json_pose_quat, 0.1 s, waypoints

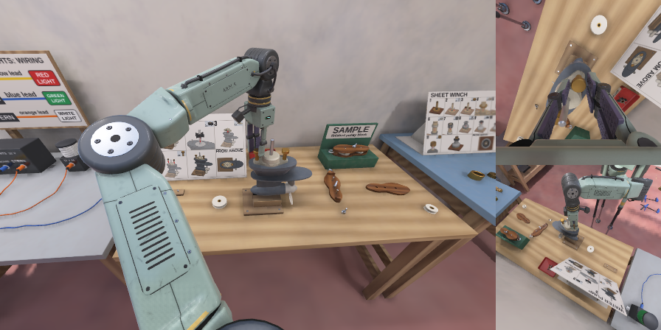R 756 -14 1042, 0 0 -100, 82 57 0, 30. Base. Head 2 37. Camera 243 2 1362, 80 2 -60, 3 -100 0
{"arm": {"position": [0.756, -0.014, 1.042], "rotation": [0.000, 0.462, 0.887, -0.001], "gripper": 0.030}, "base": [0.000, 0.000, 0.000], "head": [0.030, 0.649]}

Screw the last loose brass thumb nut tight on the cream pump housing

{"arm": {"position": [0.757, -0.014, 1.042], "rotation": [0.000, 0.221, 0.975, -0.001]}, "base": [0.000, -0.001, 0.000], "head": [0.034, 0.649]}
